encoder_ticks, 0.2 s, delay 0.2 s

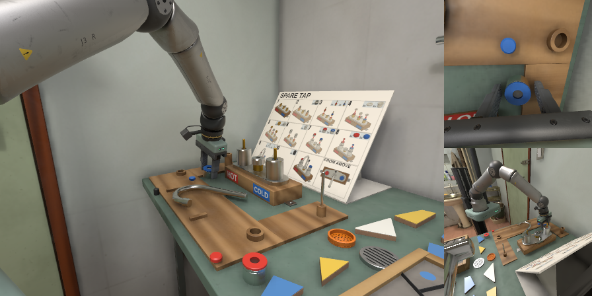R joints 0 56 14 73 2 42 26, 699 147 25, 12 24 -96, 32 91 26, 52. Torso joints 462. Base. Camera 76 -345 285, 80 56 -23, 56 -82 -4
2044,2689,2206,2882,2068,2531,2343,52,462,0,0,2048

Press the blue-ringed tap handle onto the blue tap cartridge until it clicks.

2044,2688,2206,2882,2068,2530,2343,27,462,0,0,2048
